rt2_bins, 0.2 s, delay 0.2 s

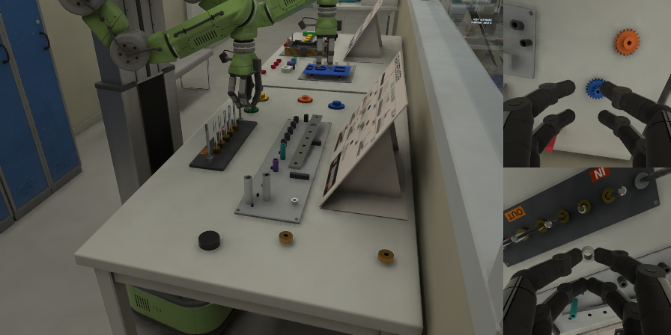R 318 -42 126, 1 -1 -100, 19 98 0, 9, tips 18 -11 147, 18 14 146, -18 5 146, -18 -6 145. L 434 307 171, 1 0 -100, -34 94 0, 25, tips 18 21 146, 18 -21 147, -18 -21 147, -18 21 147. Base. Camera 848 -1028 544, -41 77 -49, 89 45 -3

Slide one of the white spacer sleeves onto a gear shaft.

0 110 144 131 128 129 121 255 128 128 128 128 128 128 128 128 128 128 128 128 128 128 128 128 128 128 204 128 128 128 128 128 128 128 128 128 128 128 128 128 128 128
